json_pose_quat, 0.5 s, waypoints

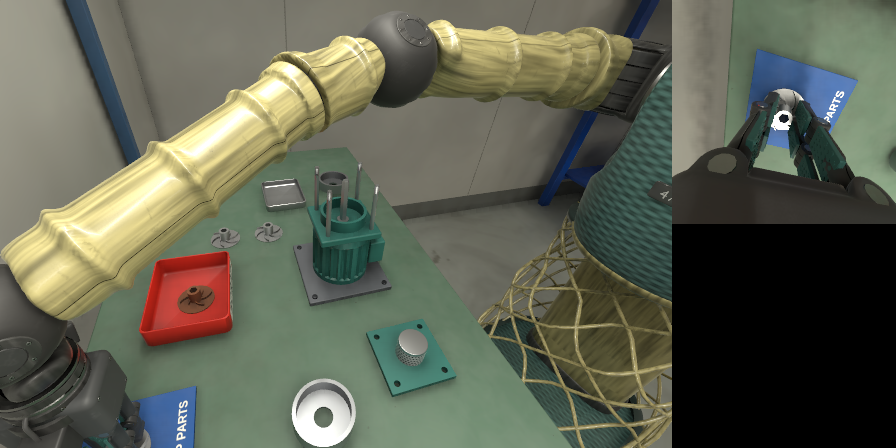R 1022 -74 797, 0 -1 -100, -98 18 0, 24. Camera 869 151 1234, -37 -70 -61, -90 43 5
{"arm": {"position": [1.022, -0.074, 0.797], "rotation": [0.003, 0.641, -0.768, 0.001], "gripper": 0.024}}

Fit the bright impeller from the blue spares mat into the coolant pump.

{"arm": {"position": [1.022, -0.072, 0.798], "gripper": 0.000}}
